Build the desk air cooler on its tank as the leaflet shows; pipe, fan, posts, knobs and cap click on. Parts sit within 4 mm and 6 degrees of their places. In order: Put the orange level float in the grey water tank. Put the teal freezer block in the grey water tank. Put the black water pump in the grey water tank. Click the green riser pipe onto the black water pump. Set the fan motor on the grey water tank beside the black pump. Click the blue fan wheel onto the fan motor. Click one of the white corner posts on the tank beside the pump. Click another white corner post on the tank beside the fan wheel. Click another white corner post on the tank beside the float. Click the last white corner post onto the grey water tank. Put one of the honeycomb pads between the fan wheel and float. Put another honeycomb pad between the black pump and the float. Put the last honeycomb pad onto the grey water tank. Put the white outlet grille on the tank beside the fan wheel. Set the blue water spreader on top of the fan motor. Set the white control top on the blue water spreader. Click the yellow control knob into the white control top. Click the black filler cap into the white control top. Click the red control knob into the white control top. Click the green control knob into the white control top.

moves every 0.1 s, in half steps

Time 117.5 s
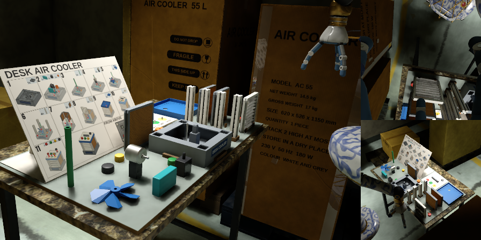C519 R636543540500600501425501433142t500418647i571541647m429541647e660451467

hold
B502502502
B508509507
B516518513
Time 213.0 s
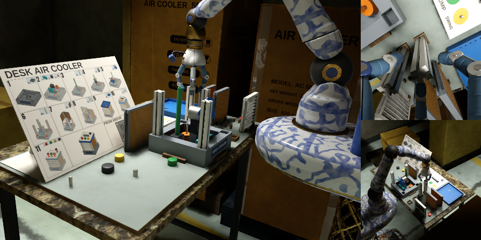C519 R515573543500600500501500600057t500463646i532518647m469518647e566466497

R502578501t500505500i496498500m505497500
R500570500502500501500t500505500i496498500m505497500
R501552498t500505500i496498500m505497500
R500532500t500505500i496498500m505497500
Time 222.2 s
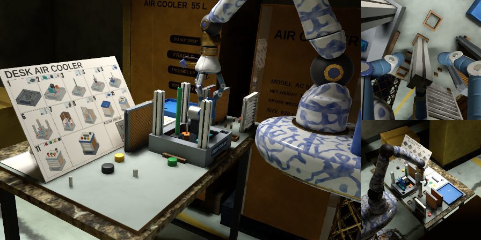C519 R528578536501600500551499586055t500465647i531518646m469517647e572461492

R502572501t500505500i496498500m505497500
R500554500t500505500i497498501m505497500
R501534498t500505500i497498500m505497500
R501516498t500505500i496497500m505497500
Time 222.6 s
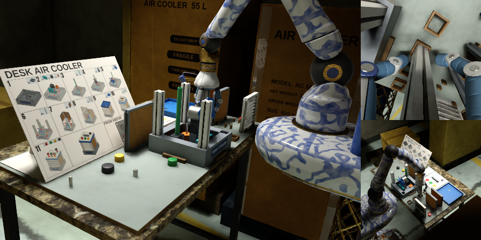C519 R528590536500600500551500586043t500472647i527516647m476514647e565466496

Rt500505500i496497500m505497500
Rt500505500i496497500m505497500
Rt500505500i496498500m505497500
Rt500505500i495498500m505497500
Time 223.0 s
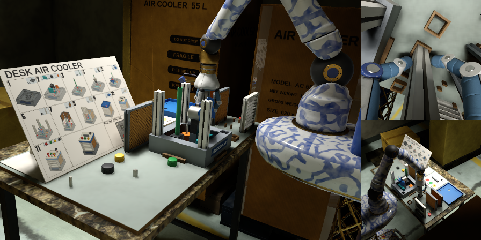C519 R528590536500600500551500586030t500478647i522513647m481511647e565466496

Rt500505500i496498500m505497500
Rt500503500i496497500m503499500
Rt500508496i490494495m511494494
Rt500516491i479488488m522487486
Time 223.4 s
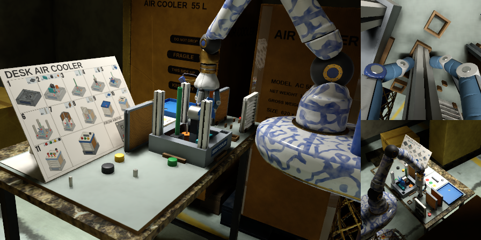C519 R528590536500600500551500586025t500481647i520511647m483510648e565466496

Rt500523486i471484480m529483478
Rt500521488i472485482
Rm528485480
R502496501
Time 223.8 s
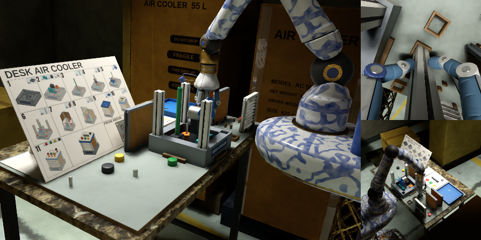C519 R528590536500600500551500586020t500483645i519510646m485508646e565466496

R502476501
R501454496
R508440477
R519438454503502499500
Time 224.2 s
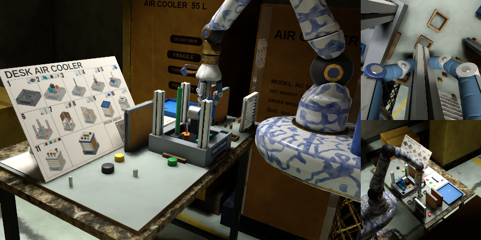C519 R529580533500600500551500586020t500483645i519509646m485508646e571462492

R532446424503504499500i472487482
R541458404500504500500
R545468399500504500500
R543474401501504498500
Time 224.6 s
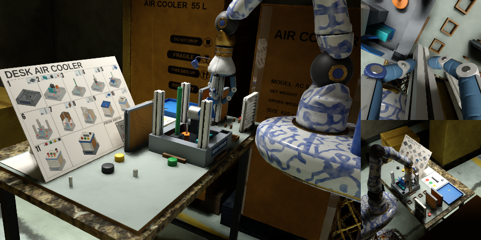C519 R538571512499600502554499584020t500483645i519510646m485508646e588454482

R535486415501504498500
R528500436
R516516461i472488482
R509526482
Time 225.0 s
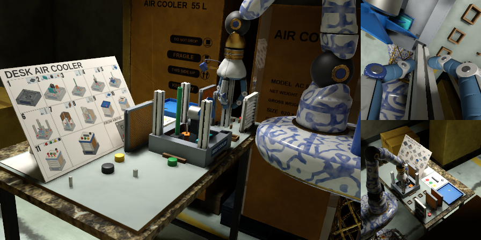C519 R543573500499600502555498583020t500484645i519510645m485508646e598452479

R502518494
hold
R500500500
Rt500519490i471489483
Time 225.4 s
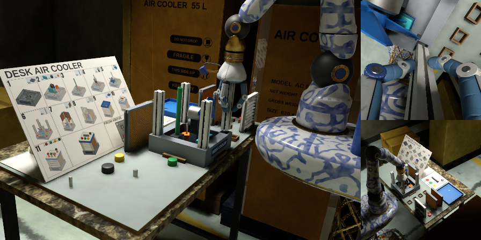C519 R543574500500600502555498584020t500484645i518510645m485508646e596452479

hold
R499502502
R497504501499500502500
R498506499
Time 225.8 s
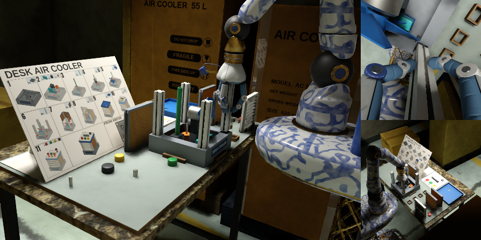C519 R543575500499600502555499583020t500484645i518510645m485508646e595452479

R502510501
R502512501
R500512500
R500510500
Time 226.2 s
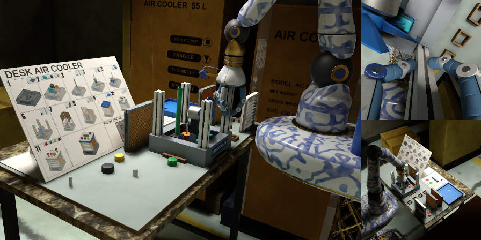C519 R543578500499600502555499584020t500484645i518510645m485508646e593452479

R500510500
R500510500i471489483m529486480
R500510500
R502510501
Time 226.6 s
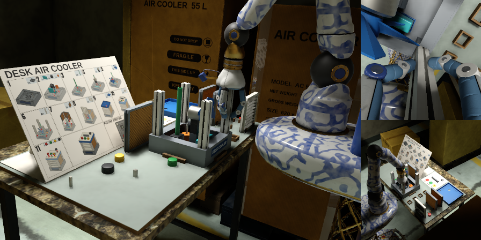C519 R543580500499600502555499583020t500484645i518510645m485508646e591453479

R502512501
R500512500
R500510500
R500510500t500518490i470490482m529485479
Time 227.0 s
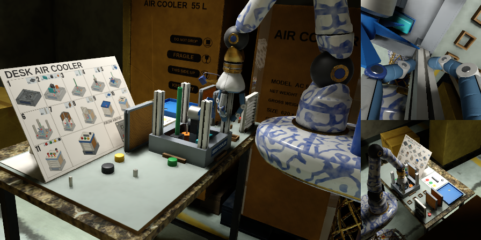C519 R543582500499600502555499583020t500484645i518510645m485508646e588454479

R500510500
R500510500
R502514501
R502518501
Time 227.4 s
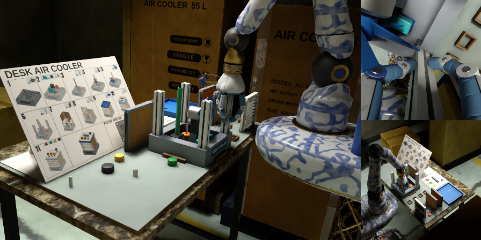C519 R543583500499600502555499584020t500484645i518510645m484508646e587454479

R500522500t500519489i474485483m528485481
R500526500
R502528501
R497500501
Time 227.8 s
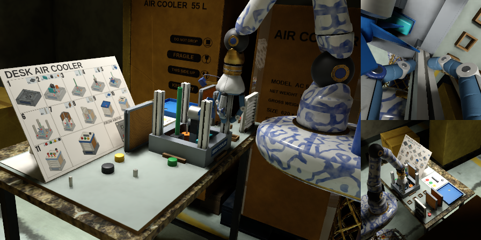C519 R543584500499600502555499583019t500484644i518509645m484508645e586454479

R500500500
hold
hold
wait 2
R502500501t500517492i477488487m524487485
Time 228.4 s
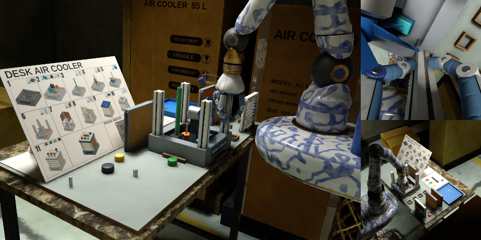C519 R543583500499600502555499583020t500484645i518509645m484508646e587454479

R502498501t500507497i490495496m511494495
Rt500500499i499500500m500501500
Rt500499500i501500500m499501500
Rt500499499i501501499m499501499
Rt500499499i501501499m499501499
Rt500496500i503502500m496502500
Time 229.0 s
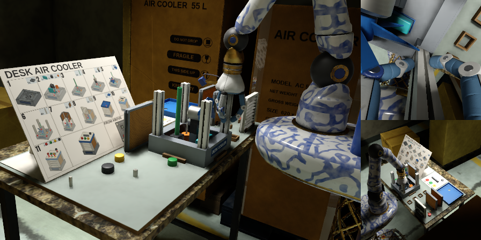C519 R543583500499600502555499583026t500480645i521510645m482509646e587454479

R500496500t500488501i509506501m490506501
R500478500i508506501
R500458500t500493501i504504501m494505500
R503444499t500497501
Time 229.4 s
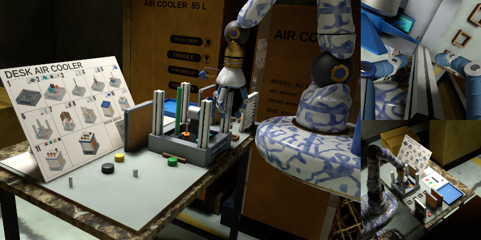C519 R543578500499600502555499584046t500470646i528516646m473515647e592453479

R502438501
R500436500
R498436499
R500438500
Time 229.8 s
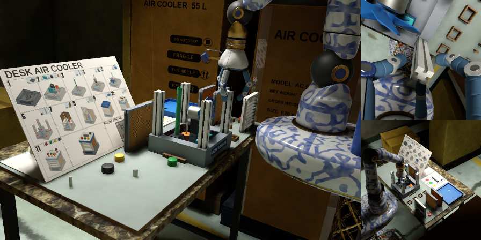C519 R543563500499600502555499584048t500468647i528516647m472516646e605451479

R501440504500498500500
R500450523500492500500
R501464545501484498500
R501482560501470498500
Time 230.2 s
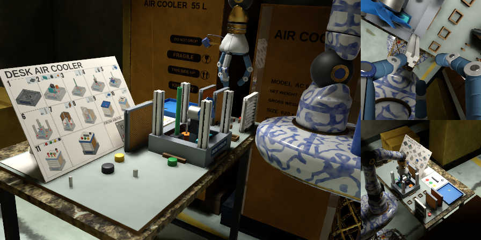C519 R543553507499600502547499588048t500468647i528516647m472516646e611451479

R501496566501456498500
R502504569501450498500
R502508571501446498500
R502510571500444500500
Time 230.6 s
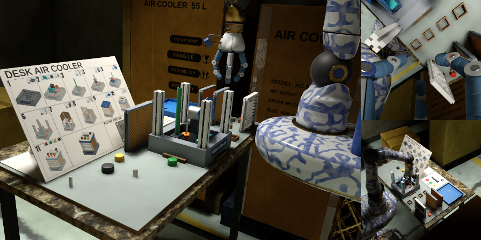C519 R544554522499600501510499599048t500468647i528516647m472516646e605451481

R500512570500446500500
R502514571503446499500
R502514571503444499500
R502514569500444500500
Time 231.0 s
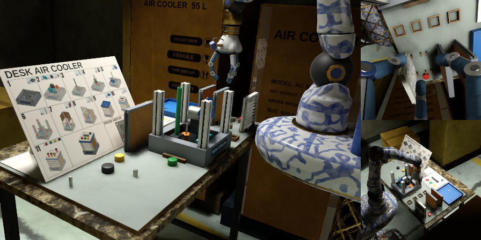C519 R544557537499600501469499595048t500468647i528516647m472516646e594453484

R502514569500446500500
R502514571502444501500
R502516569502444501500
R502516569501446498500
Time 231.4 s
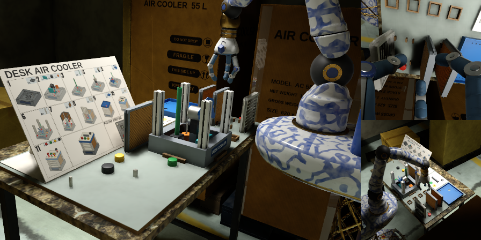C519 R545560553499600501433499575048t500468647i528516647m472516646e584456491

R501518566501448498500
R501522566502456501500
R502526565502466501500
R503530546500482500500
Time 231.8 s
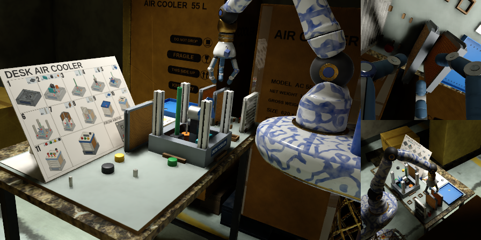C519 R545566567500600500414500552048t500468647i528516647m472516646e577461501

R500530523
R499518508502498501500
R502506501
hold
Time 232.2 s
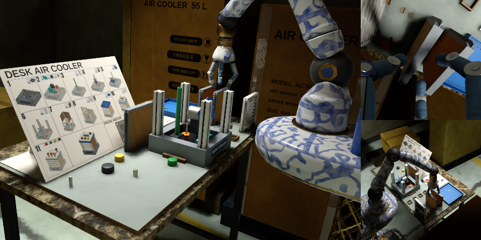C519 R545569569500600501414500550048t500468647i528516647m472516646e575464505

hold
R500510500500502500500t500503500i498499500m502499500
R500522500500504500500t500505500i496497500m504498500
R500528500t500505500i496497500
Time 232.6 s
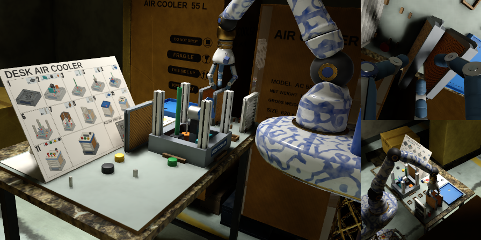C519 R545572569500600501415500552042t500472647i526515647m475515646e574464505

R500528500t500505500i496498500m504498500
R500526500t500505500i496498500m504498500
R500520500t500505500i496498500m504498500
R500514500t500505500i496498500m504498500
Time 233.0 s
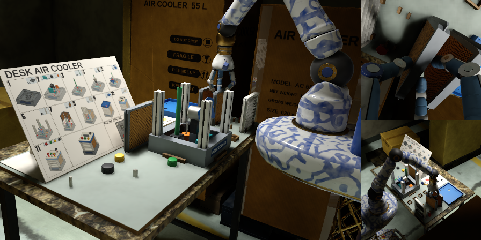C519 R546577569500600501415500552031t500478647i521512647m479513646e572466507

R500510500t500505500i496498500m504498500
Rt500505500i496498500m504498500
Rt500505500i496497500m504497500
Rt500500499i500499500m504497500
Rm504496500
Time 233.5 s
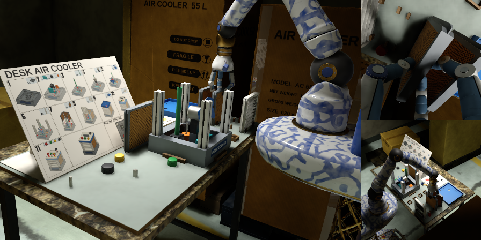C519 R546578569500600501415500552024t500481647i518511647m483511647e572467508

Rm505496499
Rt500501500m505496500
Rt500501500m505496500
Rt500501500m506496499
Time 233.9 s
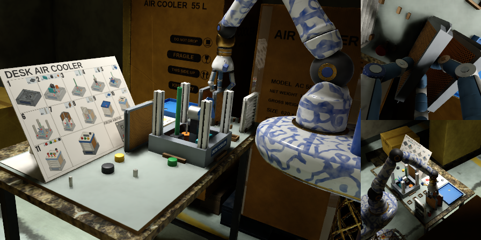C519 R545578569500600501415500552023t500480647i518510647m486509648e572467508

Rm507495499
Rm507495499
Rt500501499m507495498
Rt500505498i496498498m506495496
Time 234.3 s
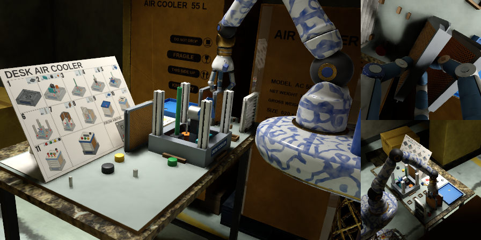C519 R546578569500600501415500552020t500478647i518510647m491507649e572467508

Rt500511496i489494495m512491492
Rt500517493i483490491m518488487
Rt500517492i484491491m518486486
R500496500t500517492i490492494m514486488
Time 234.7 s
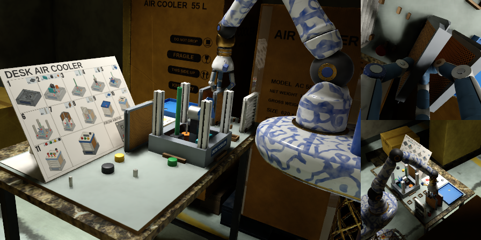C519 R546579569500600501415500552010t500480647i510507643m497507646e572467508

R501482498m513486489
R498466495500498500500t500516492i492492494
R493456478500492500500
R486450463500482500500m512485489
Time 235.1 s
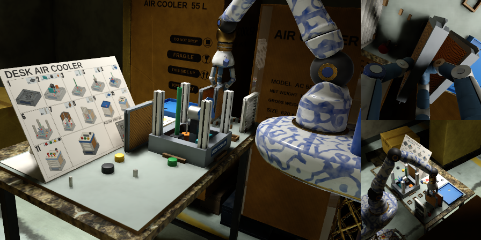C519 R545572567500600501413500550009t500480647i510506643m498507645e574464504

R482448449500468500500
R480446444503456499500
R481444442501448498500t500517492i492493495m510484490
R481444442501446498500
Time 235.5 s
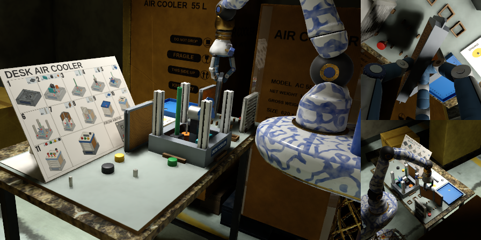C519 R540560555500600502402500521009t500480647i510506643m498507645e582458495

R479444441501446498500
R478442439499446496500
R478442439499446496500i493492495m509483490
R480444439501444498500
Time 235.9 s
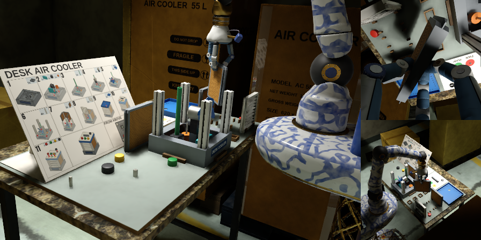C519 R535548542501600503402502480009t500480647i510506643m498506645e590454488

R480444439499446497500
R478444439499446496500
R479446441499446496500
R480446439499446496500t500518491i494493496m508482490
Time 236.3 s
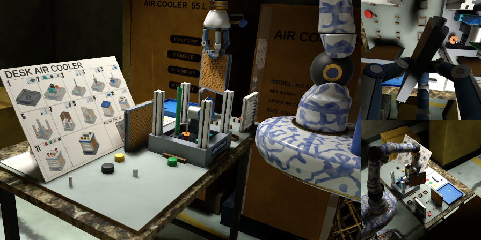C519 R531537530502600504416504446009t500480647i510506643m498506645e597452483

R478446439499446497500
R478450439499450497500
R477460436499464497500
R478474439499480497500
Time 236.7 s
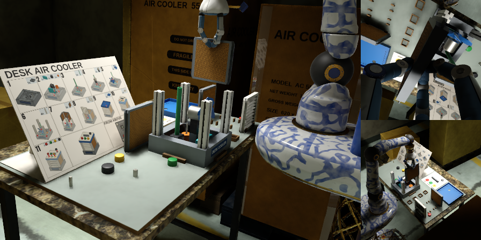C519 R526525514502600505444506417009t500480647i510506643m497506645e600451480

R485502460498490499500
R495524483i495493497m507482491
R499522496500500500500
R500508500
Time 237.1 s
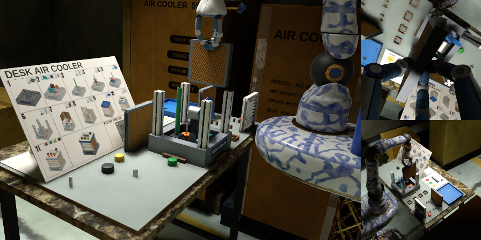C519 R524527509503600505448505415009t500480647i510506643m497506645e599451479

hold
hold
hold
hold
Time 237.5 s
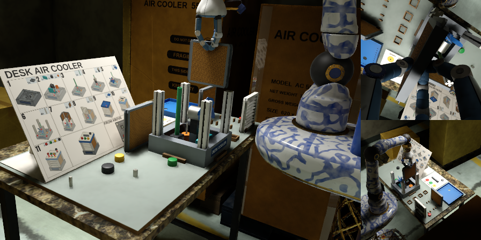C519 R524528509503600505448506415009t500480647i510506644m497506645e599451479

R497502501496506499500
R497506501494510498500t500519490i496493496
R497508501496508499500
R500508500
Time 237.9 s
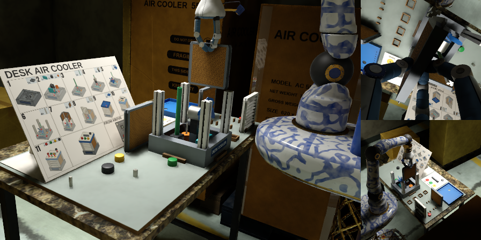C519 R524529509504600502444504418009t500480647i510506643m497506645e597452480

R500510500
R500512500i497492497m506482491
R500512500
R500510500
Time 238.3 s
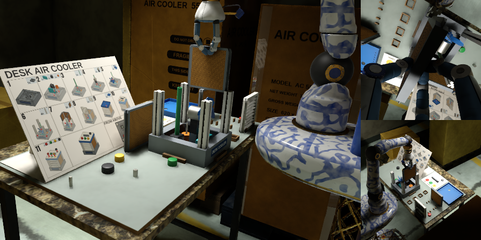C519 R524532509504600502443504418009t500480647i510505643m497506645e597452480

R500508500
hold
hold
hold
R500524500
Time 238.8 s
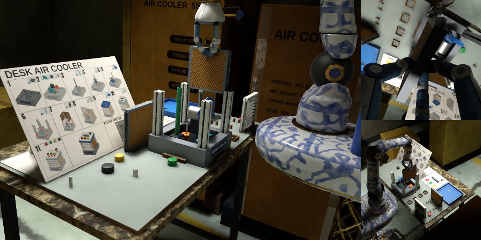C519 R524532509504600502444504418009t500480647i510505643m497506645e597452480

R500552500
R500570500
R500576500
R500580500
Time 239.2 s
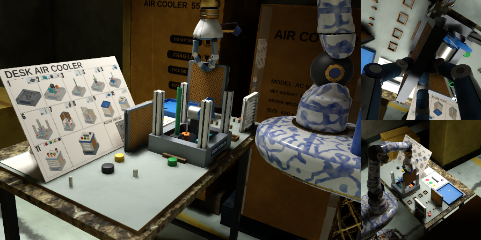C519 R524544509504600502443504418009t500480647i510505643m497506645e592453481

R500580500t500520490i498492498
R500570500
R502556501
R502538501
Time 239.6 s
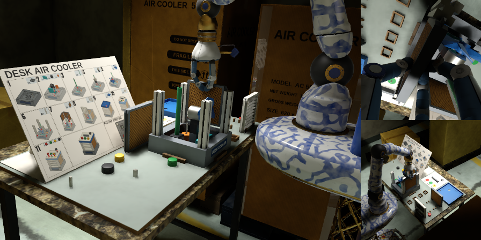C519 R524562509504600502443504418009t500480647i511505644m497506645e586455483

R500520500
R500508500
R500502500m505483492
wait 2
R500500500t500510496i499496499m504494497
R500498500t500499500i499500500m501500500
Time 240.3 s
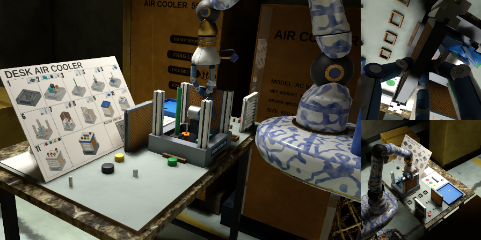C519 R524565509504600502443504418010t500479647i511505644m497506645e584455484

Ri501500500m499500500
Rt500499500i502501500m498500500
Rt500499500i502501500m498500500
Rt500498500i503501500m497501500
Rt500492499i509505501m485505500
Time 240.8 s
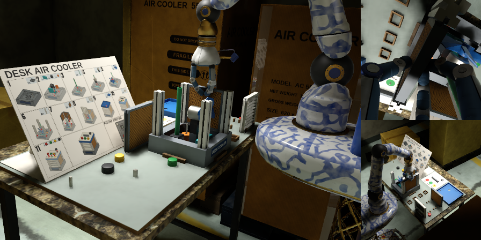C519 R524565509504600502443504418017t500475647i514507644m495508646e584455484

R500496500t500491499i510506502m478508500
R500476500t500496500i508505502m483506501
R501456503t500501500i505503501m491503501
R504450508500502500500t500503500
